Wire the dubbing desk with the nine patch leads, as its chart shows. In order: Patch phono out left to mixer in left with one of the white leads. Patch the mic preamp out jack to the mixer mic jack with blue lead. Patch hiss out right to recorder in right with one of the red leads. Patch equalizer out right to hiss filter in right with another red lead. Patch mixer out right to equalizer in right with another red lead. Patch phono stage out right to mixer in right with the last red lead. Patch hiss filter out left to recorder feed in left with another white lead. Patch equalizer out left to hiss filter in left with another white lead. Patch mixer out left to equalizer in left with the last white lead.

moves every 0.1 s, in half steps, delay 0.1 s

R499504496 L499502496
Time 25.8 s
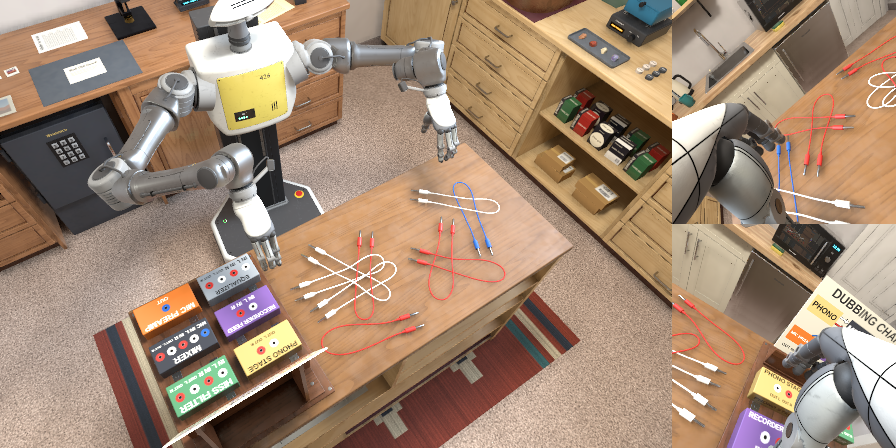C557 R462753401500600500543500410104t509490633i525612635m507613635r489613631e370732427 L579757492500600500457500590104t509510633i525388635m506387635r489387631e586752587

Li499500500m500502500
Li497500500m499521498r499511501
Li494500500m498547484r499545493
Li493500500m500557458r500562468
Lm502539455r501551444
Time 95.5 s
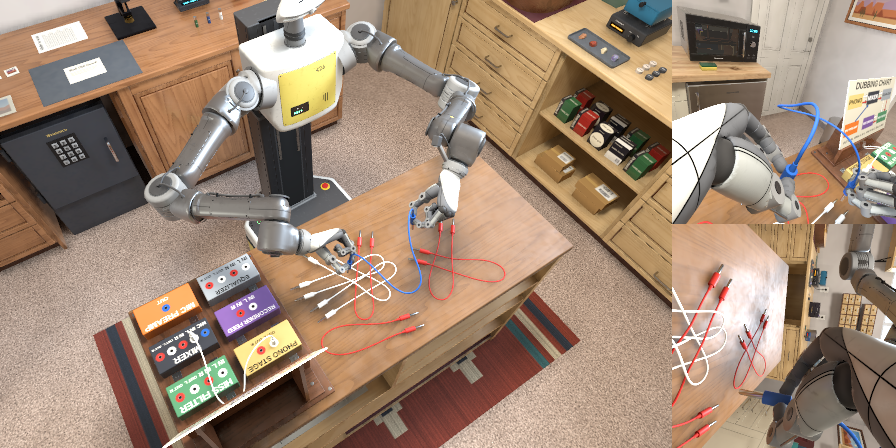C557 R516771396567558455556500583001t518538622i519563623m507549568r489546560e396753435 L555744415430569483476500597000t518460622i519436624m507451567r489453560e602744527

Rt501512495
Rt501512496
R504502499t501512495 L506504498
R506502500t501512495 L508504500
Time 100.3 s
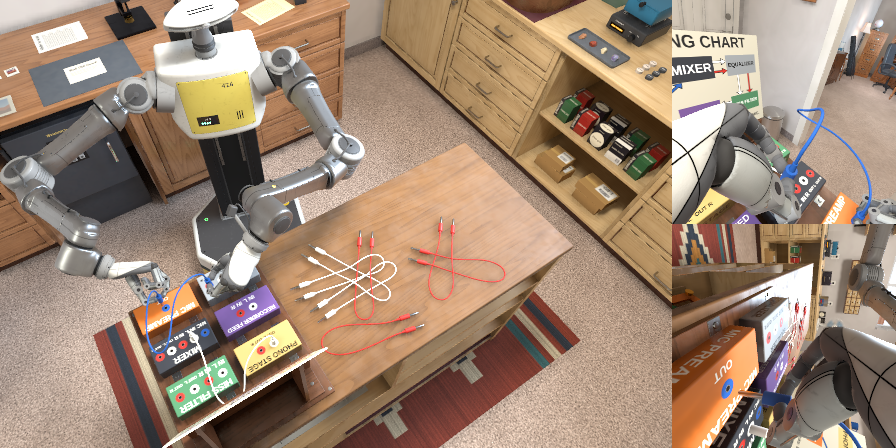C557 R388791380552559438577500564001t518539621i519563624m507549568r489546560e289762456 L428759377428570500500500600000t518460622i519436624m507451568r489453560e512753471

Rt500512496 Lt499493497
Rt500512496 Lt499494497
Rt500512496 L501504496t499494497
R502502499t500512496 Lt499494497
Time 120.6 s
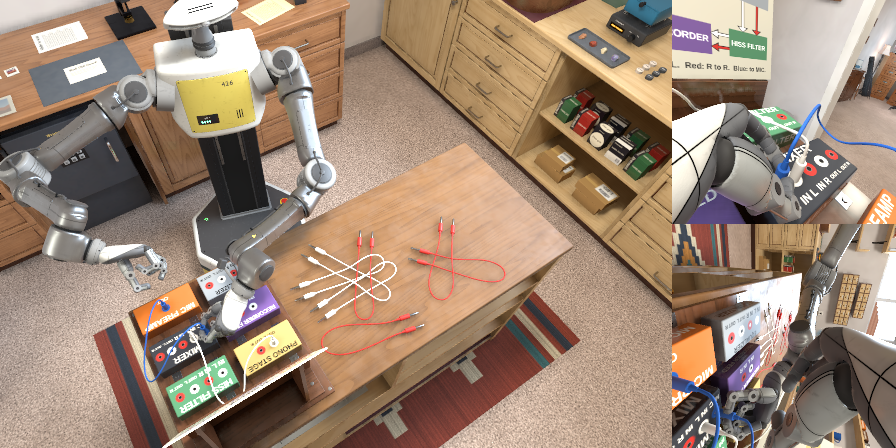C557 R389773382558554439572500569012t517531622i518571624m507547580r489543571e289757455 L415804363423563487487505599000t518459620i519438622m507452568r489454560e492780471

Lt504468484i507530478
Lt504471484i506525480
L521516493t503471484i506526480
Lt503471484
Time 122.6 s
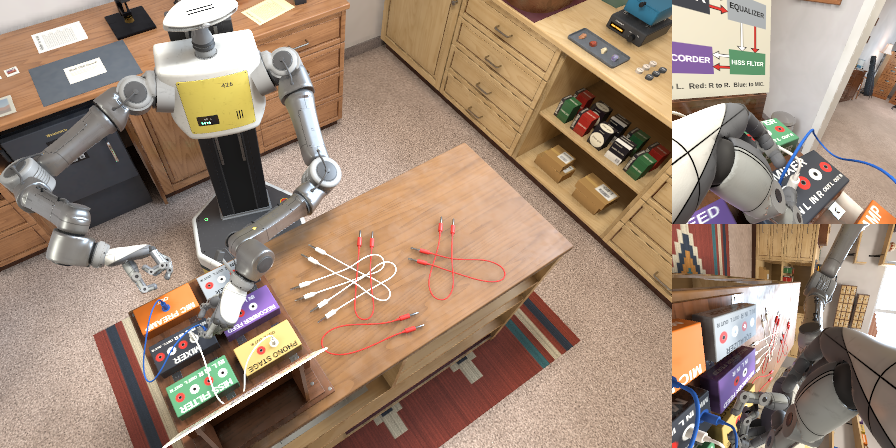C557 R396770382563555445566500575012t517531622i518571624m507547580r489543571e296757449 L418789365424564486486505599013t516469622i518429624m507453580r489456572e500773471

R558476493502482501500e540484469 L535418522503504497500
R546484494501486502500 L539422523505506495500
R526492495501490502500 L550438516506510490500
R510498497 L562468507506514484500
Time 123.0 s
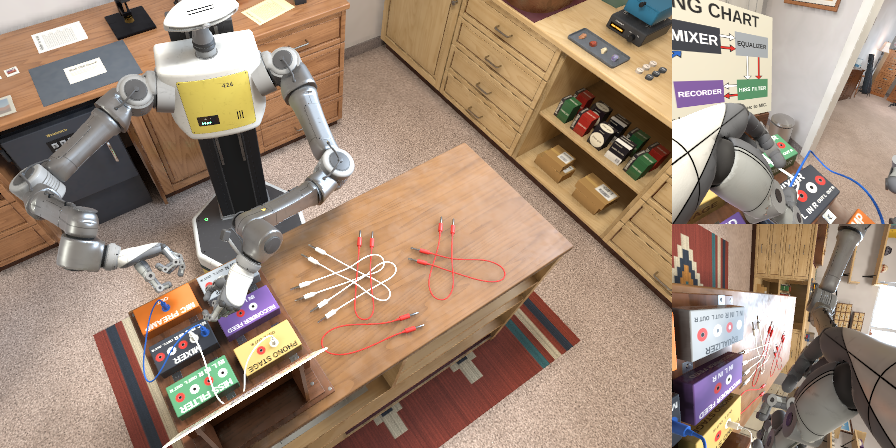C557 R407766381568556453557500582012t517531622i518571624m507547580r489543571e305756442 L425772370425566490489503599013t516469622i518429624m507453580r489457571e508763471

L561494497506516484500
L549508489505512488500
L532512488504508491500
hold
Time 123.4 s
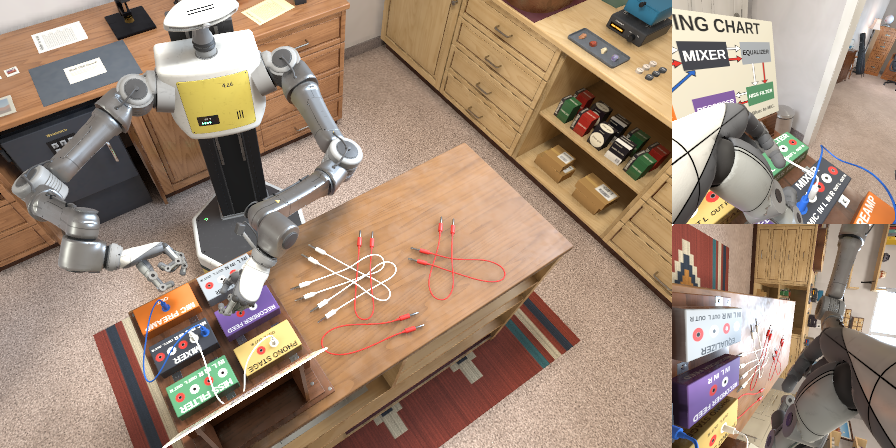C557 R407765381568557454556500583012t517531622i518571624m507547580r489543571e306756442 L436771370432573499498500600013t516469622i518429624m507453580r489457571e511756471

hold
hold
hold
B500503501
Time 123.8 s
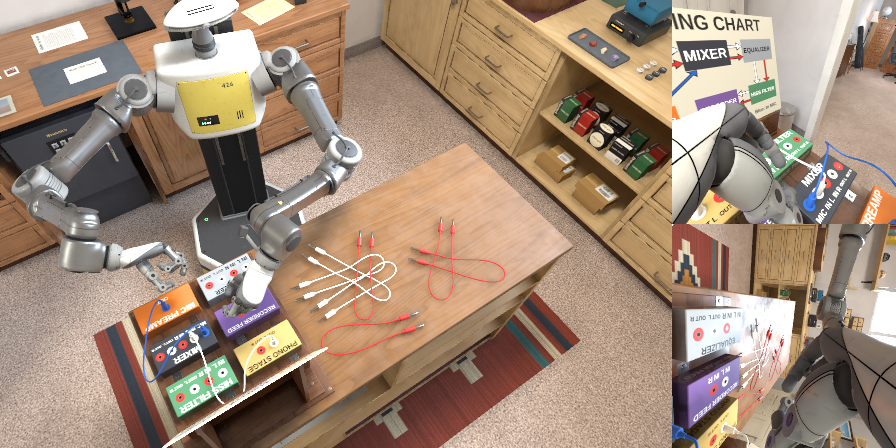C557 R407765381568557454556500583012t517531622i518571624m507547580r489543571e306756442 L437771370433574500499500600013t516469622i518429624m507453580r489457571e511756471

B501510503
B502522507
B503534511
L514504498 B504545515
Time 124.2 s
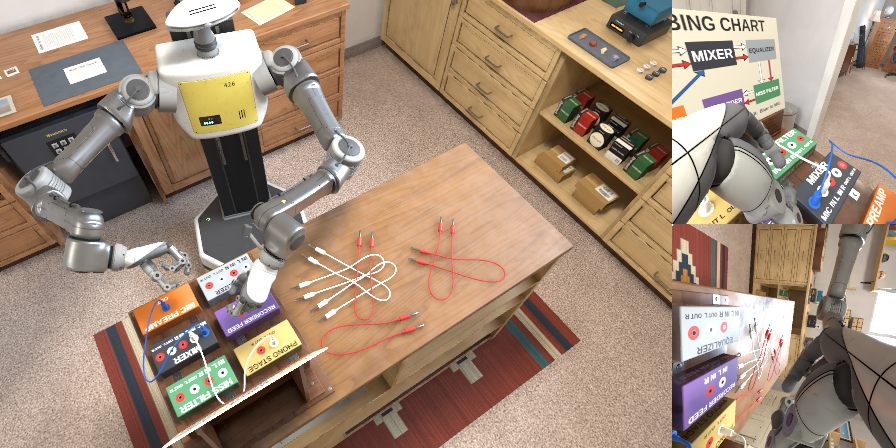C557 R414765382569556455555500584012t517531622i518571624m507547580r489543571e316756441 L444771371433575499498500600013t516469622i518429624m507453580r489457571e520756475

B505554518
B505561520
B505566521
B505569522
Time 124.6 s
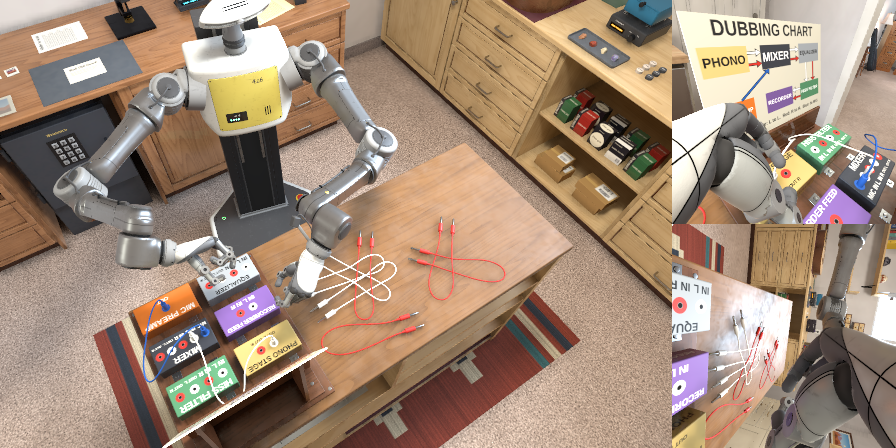C557 R447765388571557459550500587012t517531622i518571624m507547580r489543571e346756442 L478771378433574495493500600013t516469622i518429624m507453580r489457571e549756486

B506569523
B506568523
B505564521
B504558519
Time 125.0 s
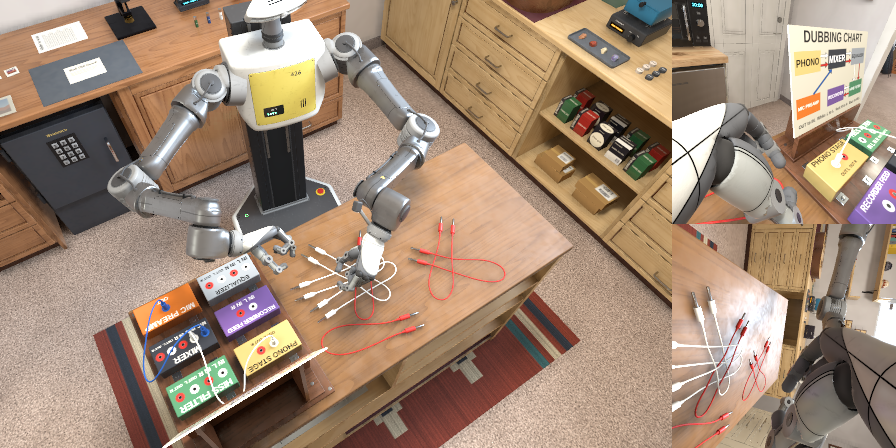C557 R486765397574557463544500590012t517531622i518571624m507547580r489543571e381756444 L517771390434574491486500599013t516469622i518429624m507453580r489457571e580756501

B504550517
B504540514
B503529509
B501517505
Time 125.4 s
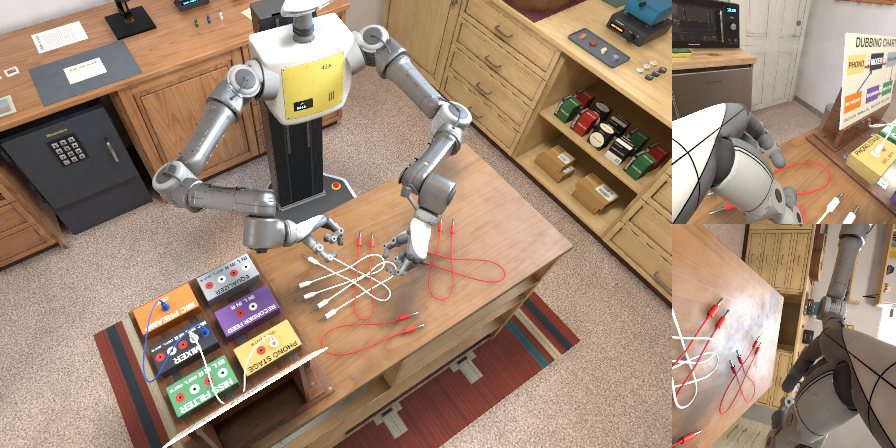C557 R512765405575557466540501591012t517531622i518571624m507547580r489543571e403756447 L544771399434574488482500598013t516469622i518429624m507453580r489457571e600756512

hold
hold
hold
hold
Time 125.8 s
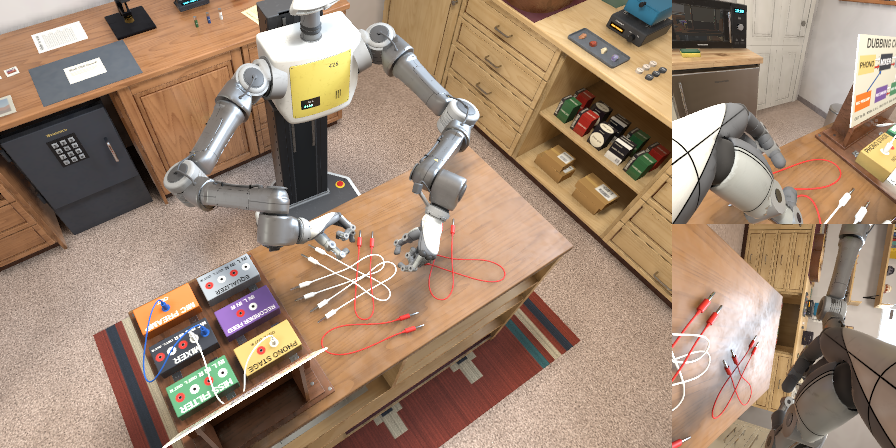C557 R515765406576557467540500592012t517531622i518571624m507547580r489543571e404756448 L546771400434574488481500598013t516469622i518429624m507453580r489457571e601756513

hold
hold
hold
hold
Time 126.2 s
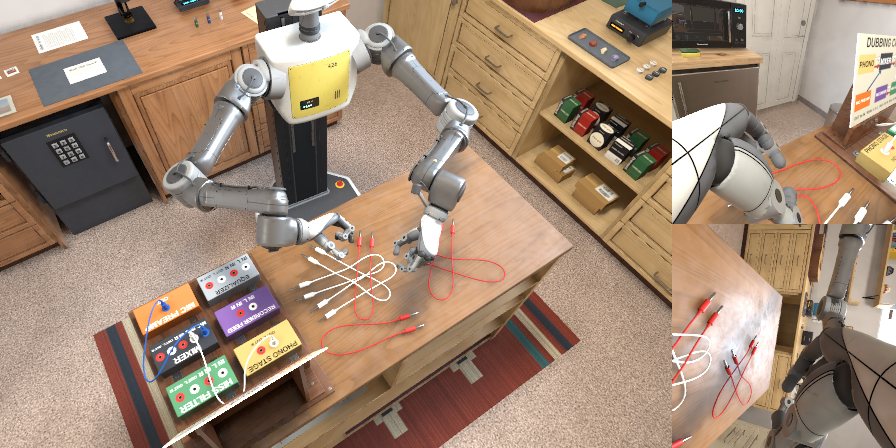C557 R515765406576557467540500592012t517531622i518571624m507547580r489543571e405756448 L547771400434574488481500598013t516469622i518429624m507453580r489457571e601756513

R505508497 L521518509500508500500
R511512493 L543532522500516500500
R516516490500502500500 L564548533501520502500
R518516489 L572554539501522502500
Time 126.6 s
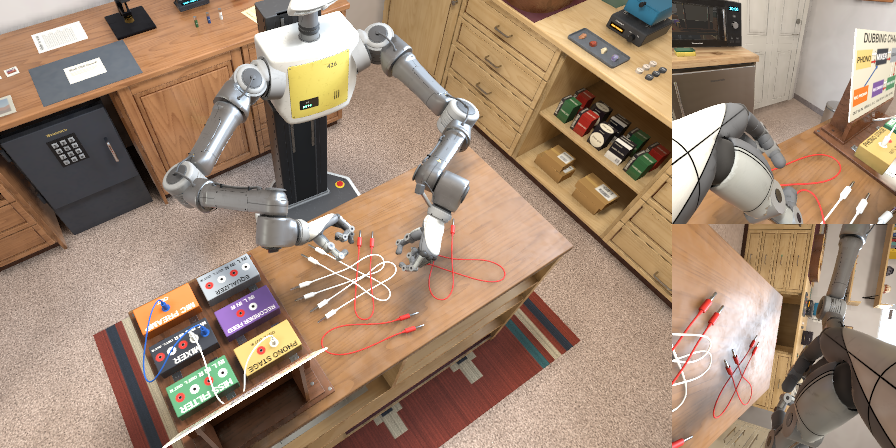C557 R516766406576557467540500592012t517531622i518571624m507547580r489543571e406757447 L551775404434574492488500599013t516469622i518429624m507453580r489457571e605758517

R515518488500502500500 L575558543500522500500
R513518488500502500500 L575556543500520500500
R513518488 L573556543502520499500
R515518488500502500500 L576558545502520499500
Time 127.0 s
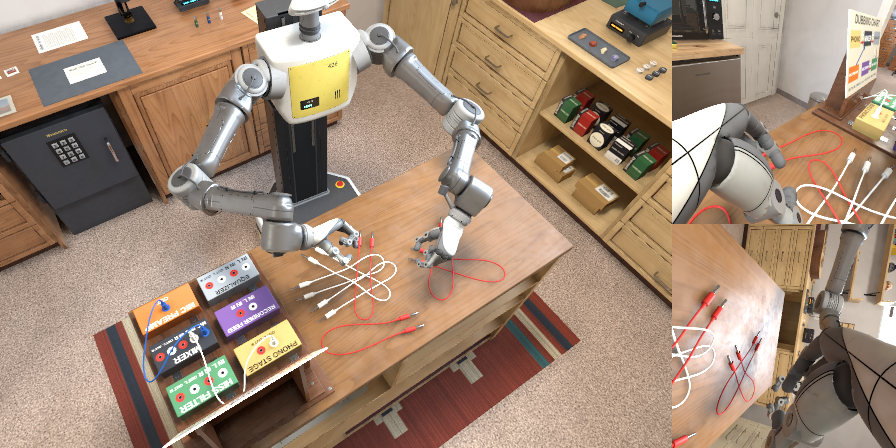C557 R519770404575557466541500591012t517531622i518571624m507547580r489543571e408758447 L566786413433574502503500600013t516469622i518429624m507453580r489457571e610765523

R515518488 L575558543500522500500
R515518488500502500500 L575558543500522500500
R515520488 L575558543502522499500
R515518488500504500500 L572556539502522499500
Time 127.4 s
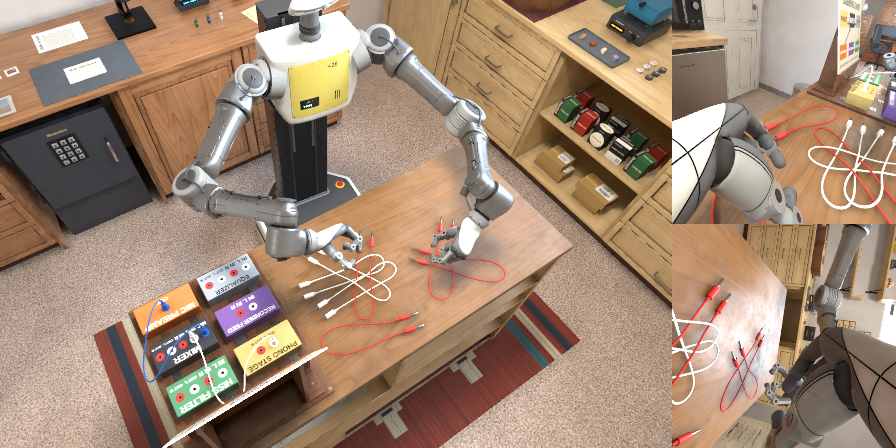C557 R521773402575556465542500591012t517531622i518571624m507547580r489543571e411760446 L581797423434574511518501598013t516469622i518429624m507453580r489457571e612769527

R512516491 L557546531501520502500
R508512492 L540532521500516500500
L523518509
L510508499502504499500
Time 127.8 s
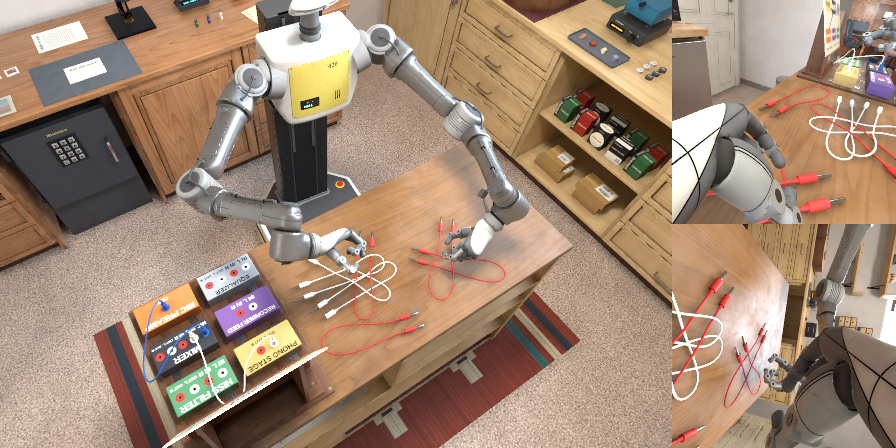C557 R523775400574556464543500590012t517531622i518571624m507547580r489543571e413761446 L591805430436574519530501595013t516469622i518429624m507453580r489457571e611769525

hold
hold
hold
hold
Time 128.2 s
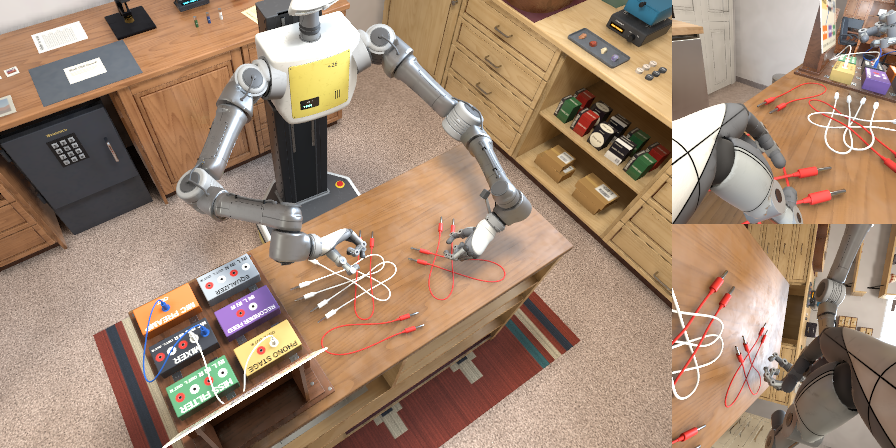C557 R523775400574556464544500590012t517531622i518571624m507547580r489543571e413761446 L591805431436574521531500595013t516469622i518429624m507453580r489457571e610769525

L505504495
L507504494
hold
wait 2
L486520502e523512533
